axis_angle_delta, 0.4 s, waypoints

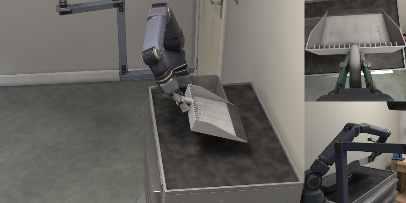R 619 -67 164, 6 50 -86, 99 -13 -1, 20. Camera 2077 -414 1106, -84 13 -53, 16 99 -1

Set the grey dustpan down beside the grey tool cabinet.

position: 7.5 1.7 -8.9; rotation: 0.92 -0.17 -0.34 13.6; gripper: 0.0
